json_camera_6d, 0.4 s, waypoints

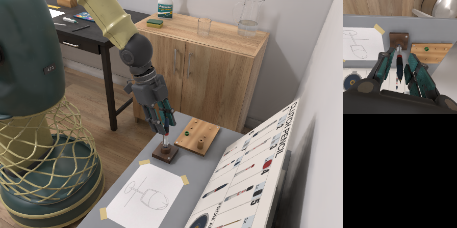R -26 28 799, 28 82 49, 66 -54 53, 34. Base. Camera 642, 4 -79 -62
{"arm": {"position": [-0.026, 0.028, 0.799], "rotation": [-0.701, -0.176, 0.692, 0.656, -0.540, 0.527], "gripper": 0.034}, "base": [0.000, 0.000, 0.000]}

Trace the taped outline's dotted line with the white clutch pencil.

{"arm": {"position": [-0.038, 0.045, 0.818], "rotation": [-0.659, 0.243, 0.712, 0.458, -0.621, 0.636], "gripper": 0.034}, "base": [0.000, 0.000, 0.000]}
